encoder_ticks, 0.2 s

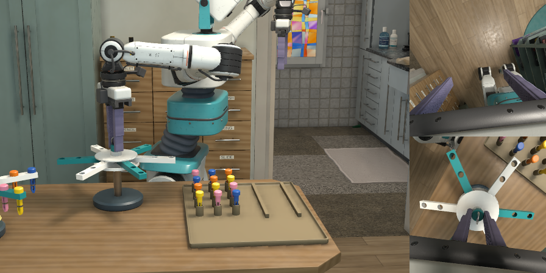R joints 107 51 66 112 76 95 152, -66 -584 167, 0 0 -100, 66 -75 0, 29. L joints 139 48 -101 117 130 -98 69, 320 190 292, 0 0 -100, 0 -100 0, 128. Torso joints 356. Base. Camera 495 -2139 620, -19 95 -25, 98 20 0
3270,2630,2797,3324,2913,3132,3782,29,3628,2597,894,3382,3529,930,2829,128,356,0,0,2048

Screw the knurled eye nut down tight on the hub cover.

3269,2630,2799,3327,2913,3130,3788,42,3628,2597,894,3382,3529,930,2829,128,356,0,0,2048
